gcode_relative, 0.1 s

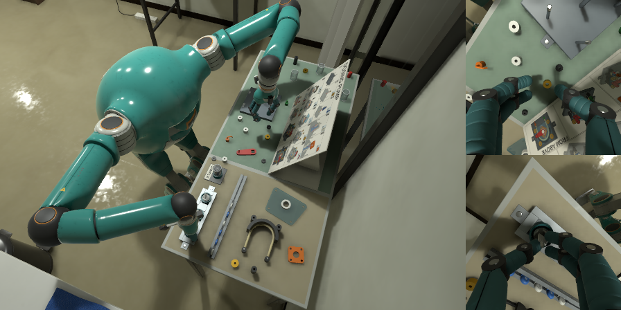R 422 -290 46, -6 0 -100, -85 53 5, 2, tips 0 -10 144, 12 10 146, -12 9 146. L 375 204 112, 0 0 -100, 55 84 0, 30, tips 0 24 145, 12 -23 147, -12 -23 147. Base. Camera 690 -416 965, -30 41 -86, 81 59 0

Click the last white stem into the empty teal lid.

T1 G91 G1 X-0.1 Y-0.1 Z8.8 A0.0 B0.0 C0.0 S18.6
T1 M100 (index) 0.0 -1.0 0.0
T1 M100 (middle) 0.0 1.2 0.0
T2 G91 G1 X0.0 Y0.0 Z0.0 A0.0 B0.0 C0.0 S29.9
